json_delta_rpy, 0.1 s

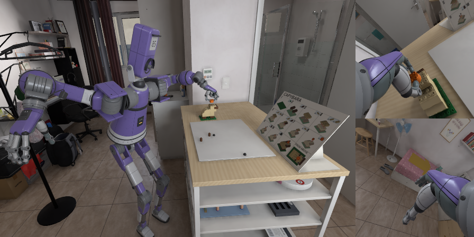R 209 -572 266, 0 0 -100, 54 -84 0, 96, tips 15 -12 123, 21 106 124, 4 106 125, -13 107 122. L 292 533 142, 0 0 -100, -75 -66 0, 16, tips 17 -25 107, 18 -67 108, 6 -45 63, -10 -43 56. Base. Camera 894 -683 553, -57 73 -38, 80 60 -6

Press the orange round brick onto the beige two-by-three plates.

{"left": {"position": {"x": -0.3, "y": 0.5, "z": -4.3}, "grip": 0.00, "thumb": {"thumb_x": -0.4, "thumb_y": 3.5, "thumb_z": 1.5}, "index": {"index_x": -0.6, "index_y": -3.0, "index_z": 1.6}}}
